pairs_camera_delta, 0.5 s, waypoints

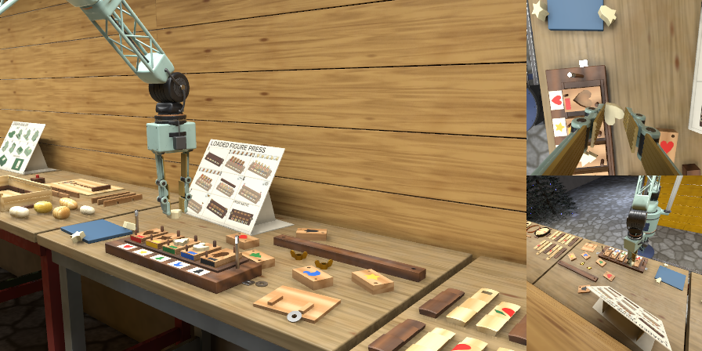R -258 86 1496, 2 98 18, 81 -12 57, 40. Base. Camera 1306, -1 -98 -17

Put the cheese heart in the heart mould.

position x=-47 y=+6 z=-23 rotation rx=-0.8 ry=-40.6 rz=-6.9 grip=-2 | base forward=+0 left=+0 turn_left=+0.0
